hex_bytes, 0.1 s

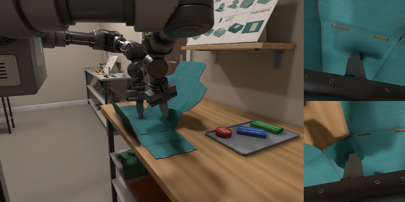R 54 238 692, 21 93 31, -87 32 -37, 0. L -52 281 793, 6 99 -13, 92 0 40, 0. Base. Camera 297, 0 26 97, 100 0 0

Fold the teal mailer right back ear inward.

7CE7D285D83E8627F6FFF800800800800800800FFF800800800
